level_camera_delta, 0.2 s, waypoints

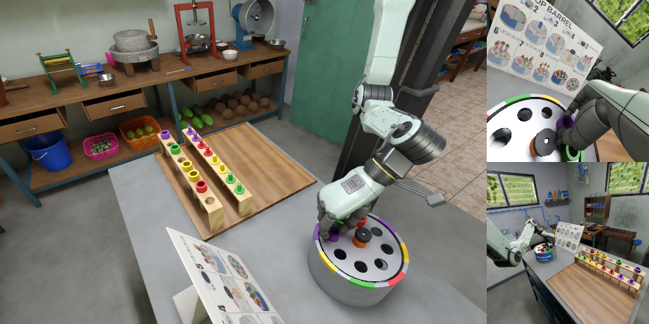R 215 508 336, 0 100 0, -98 0 -22, 16, tips 19 31 148, 20 78 150, 9 54 76, -14 52 67. Camera 648, 0 65 76, 100 0 0

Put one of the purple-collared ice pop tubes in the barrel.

R500500500500501500502t500499500i500501500m500500500r500500500
